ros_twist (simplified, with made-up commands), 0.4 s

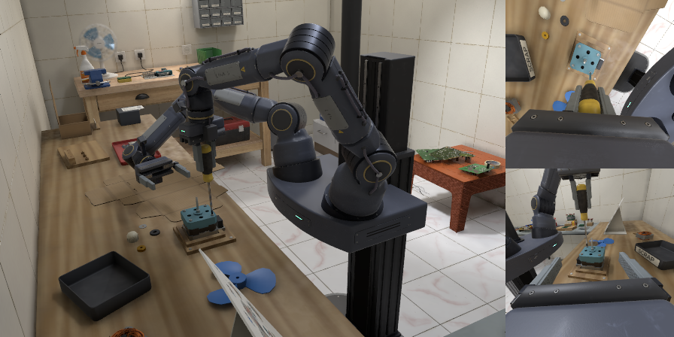R 468 -207 131, -26 96 -7, 97 26 0, 110. L 408 -28 227, 0 0 -100, -96 -28 0, 29. Base. Camera 727 977 640, -38 -84 -38, -90 43 -5

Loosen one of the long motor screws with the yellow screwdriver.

right_twist: {linear: {x: 0.000, y: 0.000, z: 0.000}, angular: {x: 0.00, y: 0.00, z: 0.00}}
right_gripper: {position: 0.110}
left_twist: {linear: {x: 0.001, y: 0.008, z: 0.000}, angular: {x: 0.00, y: 0.01, z: 2.24}}
left_gripper: {position: 0.000}
cmd_vel: {linear: {x: 0.000, y: 0.000}, angular: {z: 0.000}}
